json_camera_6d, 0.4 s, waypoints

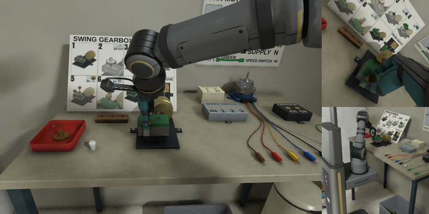R -38 36 489, -5 90 42, 8 -42 90, 10, tips 13 23 104, 13 53 105, 6 37 52. Base. Camera 1179, 4 -90 -42
{"arm": {"position": [-0.038, 0.036, 0.489], "rotation": [-0.996, -0.074, 0.049, 0.075, -0.421, 0.904], "gripper": 0.010, "thumb": [0.013, 0.023, 0.104], "index": [0.013, 0.053, 0.105], "middle": [0.006, 0.037, 0.052]}, "base": [0.000, 0.000, 0.000]}

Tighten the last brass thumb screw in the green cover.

{"arm": {"position": [-0.038, 0.036, 0.488], "rotation": [-0.969, -0.141, 0.205, 0.245, -0.401, 0.883], "gripper": 0.000, "thumb": [0.018, 0.050, 0.094], "index": [0.018, 0.027, 0.092], "middle": [0.006, 0.037, 0.052]}, "base": [0.000, 0.000, 0.000]}
